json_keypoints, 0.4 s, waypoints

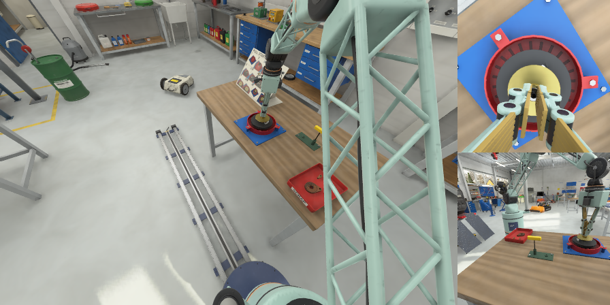R 814 506 110, 0 -1 -100, 93 38 0, 8. Base. Camera 43 252 696, 52 34 -78, 55 -83 0
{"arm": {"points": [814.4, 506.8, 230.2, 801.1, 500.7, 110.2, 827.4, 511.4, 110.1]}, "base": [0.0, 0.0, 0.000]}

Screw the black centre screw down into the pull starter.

{"arm": {"points": [814.1, 506.8, 232.0, 804.7, 509.2, 112.0, 823.8, 503.4, 112.1]}, "base": [0.1, 0.6, 0.000]}
